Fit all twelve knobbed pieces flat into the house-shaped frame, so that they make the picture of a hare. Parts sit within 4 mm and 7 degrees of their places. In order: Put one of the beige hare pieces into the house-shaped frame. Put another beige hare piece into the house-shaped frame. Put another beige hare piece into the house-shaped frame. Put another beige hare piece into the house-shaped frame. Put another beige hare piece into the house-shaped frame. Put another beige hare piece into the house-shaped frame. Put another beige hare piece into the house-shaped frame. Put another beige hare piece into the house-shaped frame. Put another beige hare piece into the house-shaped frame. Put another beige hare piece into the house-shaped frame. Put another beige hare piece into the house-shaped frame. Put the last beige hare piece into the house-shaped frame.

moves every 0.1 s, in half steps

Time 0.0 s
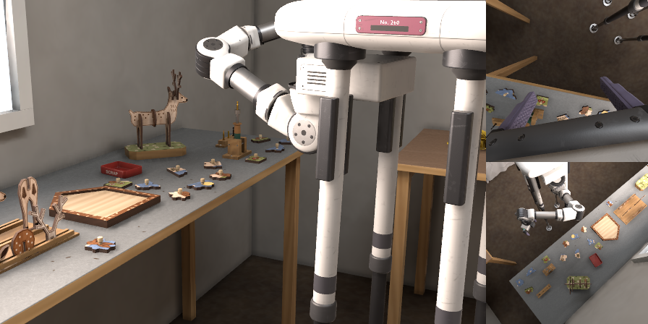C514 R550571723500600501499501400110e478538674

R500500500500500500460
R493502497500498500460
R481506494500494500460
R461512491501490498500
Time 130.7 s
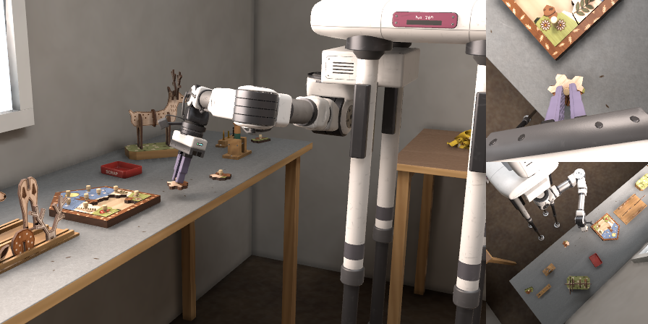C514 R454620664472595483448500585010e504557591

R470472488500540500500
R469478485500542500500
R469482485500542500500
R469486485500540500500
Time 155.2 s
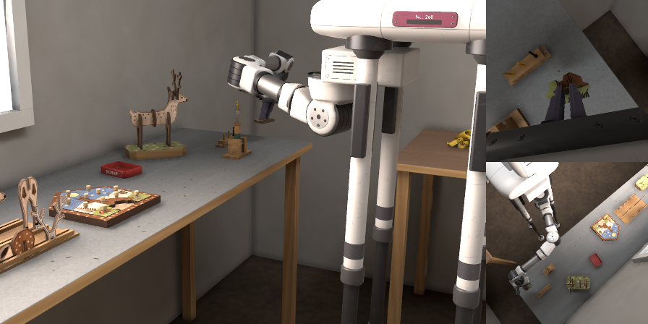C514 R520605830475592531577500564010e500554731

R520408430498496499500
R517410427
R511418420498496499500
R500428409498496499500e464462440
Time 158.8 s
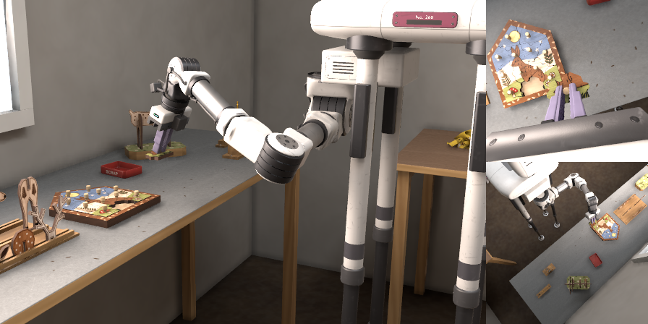C514 R442598653468592522556500583010e517583582

R430558428499496502500
R430560428500496500500
R434556434500496500500
R441552444
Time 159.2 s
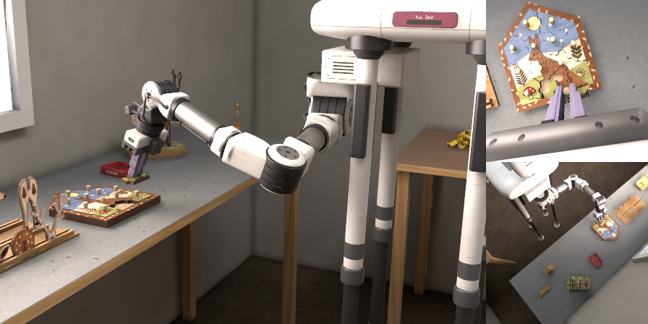C514 R428610638468592522554499584010e519589582

R455544456
R471536471
R483526484497498501500
R493516495
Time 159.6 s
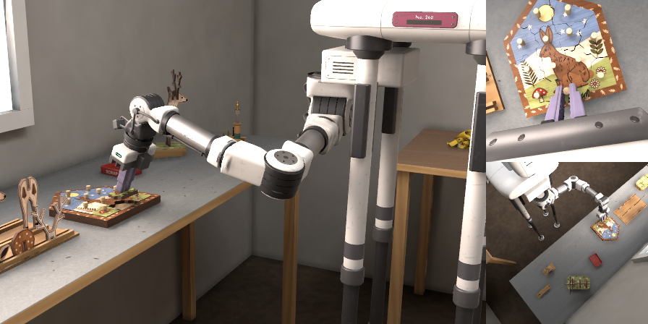C514 R423617633467592521554500584010e518592583

R498510499
hold
R500502500
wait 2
R500502500
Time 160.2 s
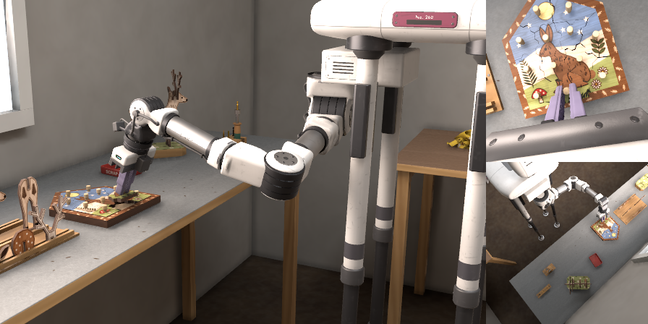C514 R423618633467592520553500584010e518592583

R500506500
R499510502
R499512502
R499512502
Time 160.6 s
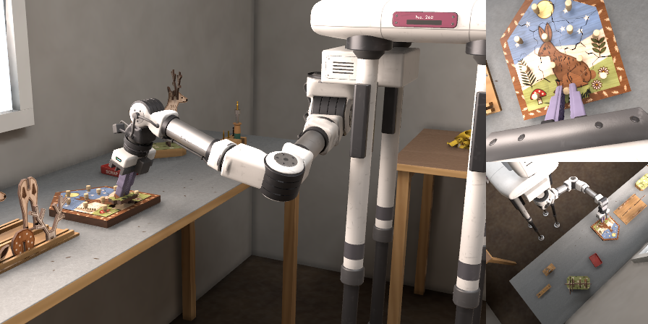C514 R423620633467592520553500584010e519593583

R500512500e503518503
R500512500e503516503
R500514500
R500512500
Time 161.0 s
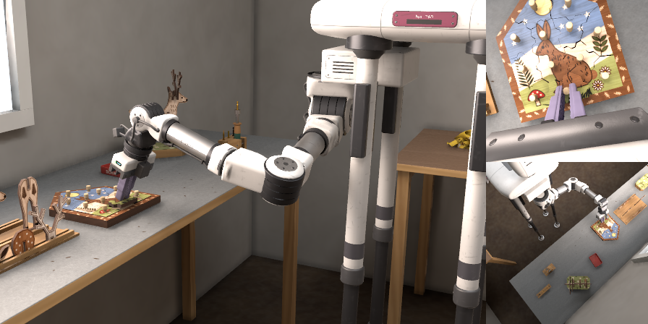C514 R423622633467592520553500584010e519596584

R500512500
R500510500
R500508500
R500506500
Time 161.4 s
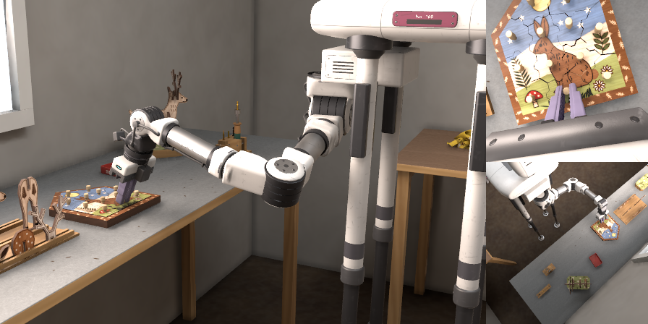C514 R423624633467592520553500584010e519597584

hold
hold
R500500500500500500520
hold
hold
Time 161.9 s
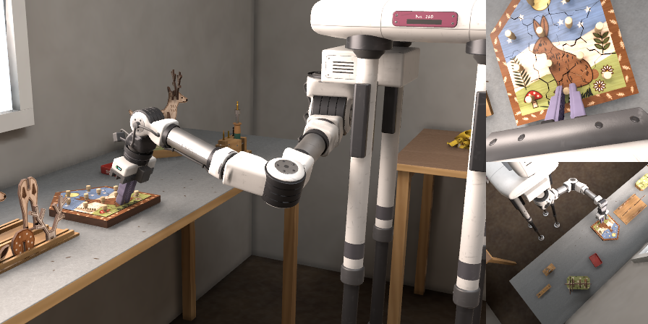C514 R423625633467592521553500585011e519597584

hold
hold
hold
hold
R500490500
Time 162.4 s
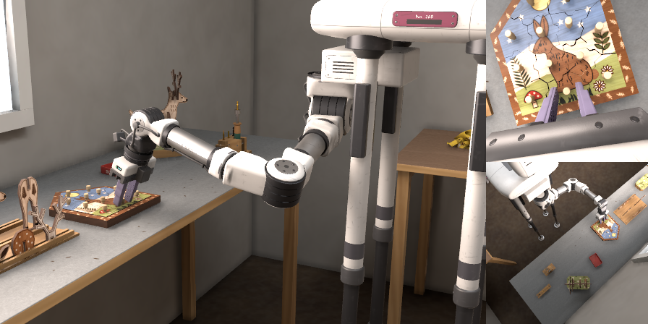C514 R423625633467592521553500584030e519597584

R500476500
R497458503500494500500
R495444507501484498500
R490438513499474497500
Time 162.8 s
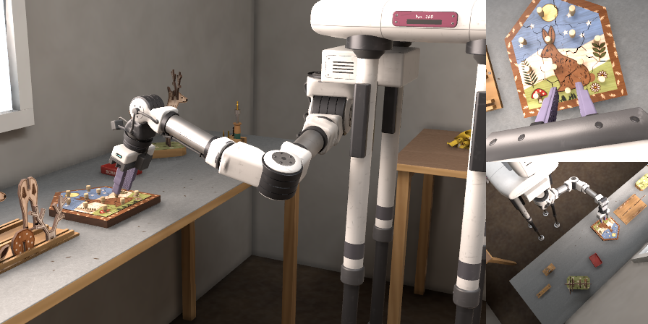C514 R422615634466592518547500588030e517593584

R485440520499468497500
R481444525498464495500
R481448525500462496500
R481448525500464496500
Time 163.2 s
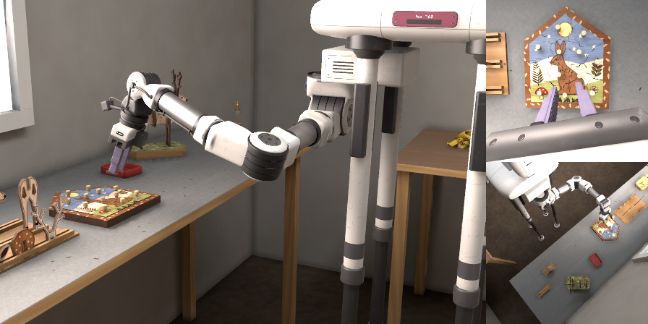C514 R418604639466594509523500597030e509583587

R481448525500464496500
R481448525500466496500
R484454524499470497500
R486460518499480497500
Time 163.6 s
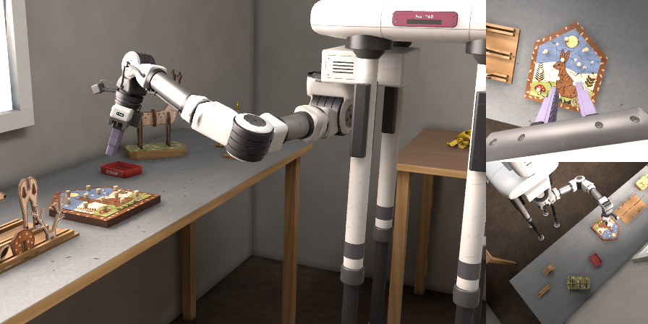C514 R415594644467594501501500600030e501574592

R490468515500486500500
R493480508500492500500
hold
hold
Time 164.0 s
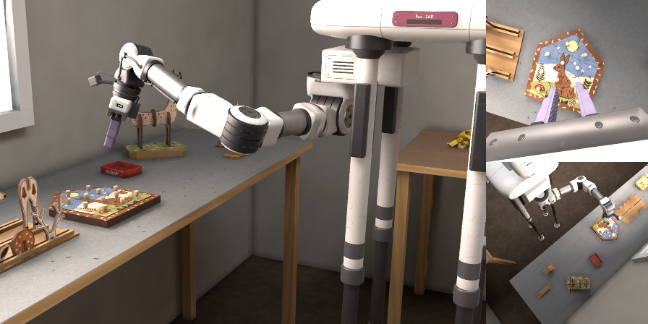C514 R414591645467595499496500600030e498570594

hold
hold
hold
hold
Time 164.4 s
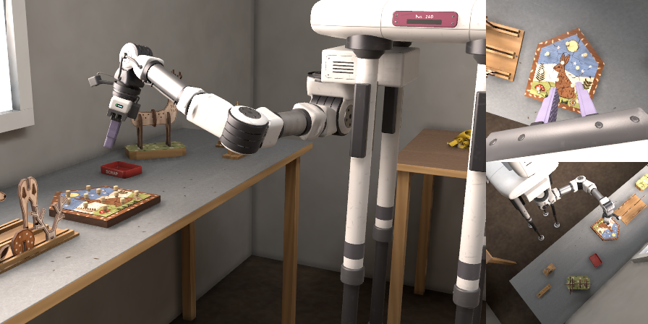C514 R414591645467595499497500600030e498570594

hold
hold
